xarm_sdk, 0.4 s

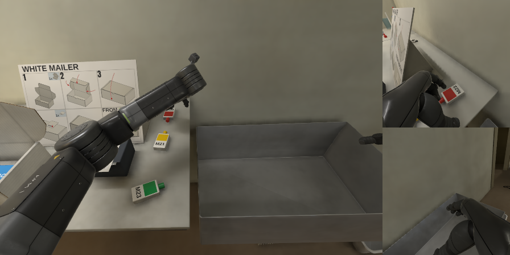R 538 -303 200, 56 56 -61, 70 -71 0, 96, tips 15 -12 123, 21 106 124, 4 106 125, -13 107 122, -28 104 102. L 723 235 92, 51 -4 -86, -7 -100 0, 47, tips 15 -4 125, 15 -89 126, 6 -44 74, -10 -40 66, -22 -39 60. Base. Head 14 31. Camera 167 20 468, 73 21 -65, 24 -97 -4
right.set_servo_cartesian([538.0, -302.8, 200.1, -179.8, -52.1, 44.6])
right.set_gripper_position(850)
right.move_thumb(15.0, -12.1, 123.1)
right.move_index(21.1, 105.7, 124.2)
right.move_middle(4.0, 106.4, 125.3)
right.move_ring(-12.5, 106.7, 121.6)
right.move_little(-28.1, 104.4, 102.2)
left.set_servo_cartesian([723.3, 234.8, 92.3, 179.9, -30.8, -3.8])
left.set_gripper_position(418)
left.move_thumb(15.0, -4.3, 124.8)
left.move_index(14.9, -89.5, 125.6)
left.move_middle(6.2, -43.6, 74.1)
left.move_ring(-9.9, -40.1, 66.0)
left.move_little(-21.6, -39.0, 59.5)
base.move(0.0, 0.0, 0.0)
head.move(13.9, 31.0)

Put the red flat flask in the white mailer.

right.set_servo_cartesian([538.1, -302.6, 200.2, -179.7, -52.1, 44.6])
right.move_thumb(14.9, -12.0, 123.1)
right.move_index(21.1, 105.6, 124.3)
right.move_middle(3.9, 106.3, 125.3)
right.move_ring(-12.6, 106.7, 121.6)
right.move_little(-28.2, 104.3, 102.2)
left.set_servo_cartesian([751.1, 284.5, 65.7, 180.1, -30.8, 9.2])
left.set_gripper_position(414)
left.move_thumb(15.0, -4.4, 124.8)
left.move_index(15.0, -89.6, 125.6)
left.move_middle(6.0, -43.7, 74.0)
left.move_ring(-9.9, -40.1, 65.8)
left.move_little(-21.0, -38.8, 60.3)
base.move(0.0, -0.1, 0.0)
head.move(14.0, 31.1)
